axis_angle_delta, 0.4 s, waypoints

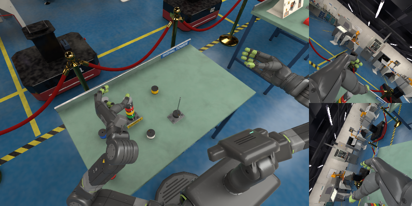R 292 -267 563, 80 59 7, 59 -76 -27, 96, tips 15 -12 123, 21 106 124, 4 106 125, -13 107 122, -28 104 102. L 462 182 482, 65 -73 -20, -76 -65 -10, 66, tips 15 -7 124, 24 -87 126, 6 -88 125, -10 -40 66, -21 -39 60. Base. Camera 78 272 970, 47 -31 -83, -54 -84 1

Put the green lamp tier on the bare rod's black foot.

right position: 0.0 0.0 0.0
left position: 6.2 -2.3 -14.5; rotation: 0.66 0.66 -0.38 16.5; gripper: 6.3; thumb: 0.0 0.0 0.0; index: 0.0 0.0 0.0; middle: 0.0 0.2 0.0; ring: 0.0 -0.1 0.0; little: 0.0 -0.1 0.0
base: 0.0 0.0 0.0
